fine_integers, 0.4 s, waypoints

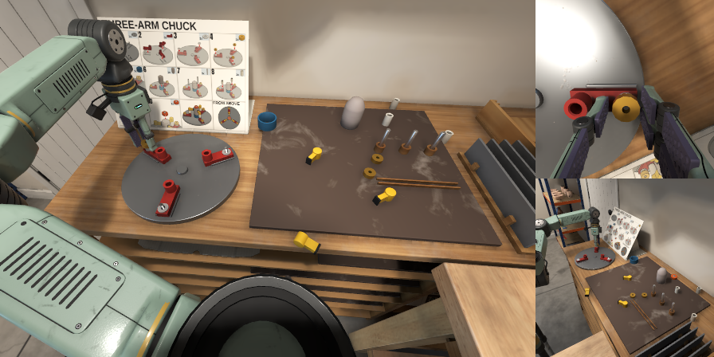R 724 297 915, -4 3 -100, 62 79 0, 37. Camera 232 -4 1337, 63 -4 -78, -6 -100 0
72388,29732,91532,-10074,-29239,-213,3679

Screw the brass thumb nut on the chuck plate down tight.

72512,29718,91255,-10213,-29637,-35,3681
